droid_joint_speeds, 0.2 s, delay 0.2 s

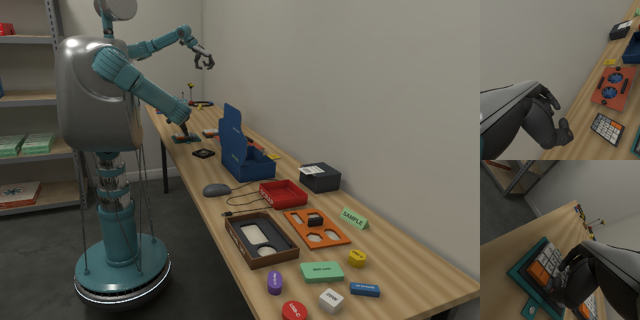R joints 57 -9 -88 71 40 -44 -10, 391 216 828, 29 4 -96, -1 100 4, 6, tips 17 32 107, 18 61 108, 6 45 66. L joints 94 64 -66 105 82 -75 20, 521 299 1163, 3 -1 -100, -94 35 -3, 12, tips 18 -28 106, 17 -66 108, 7 -43 74. Torso joints 342. Base. Camera 76 -1428 1358, 34 86 -38, 94 -35 3

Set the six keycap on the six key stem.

[0.00, 0.00, 0.00, 0.00, 0.00, 0.00, 0.00, 0.91, 0.002, -0.015, 0.004, 0.000, 0.010, 0.000, 0.000, 0.000, 0.000, 0.00, 0.00, 0.00, 0.00, 0.00, 0.00, 0.00, 0.88, 0.000, 0.000, 0.000, 0.000, 0.000, 0.000, 0.000, 0.000, 0.000, 0.000, 0.000, 0.000, 0.00]
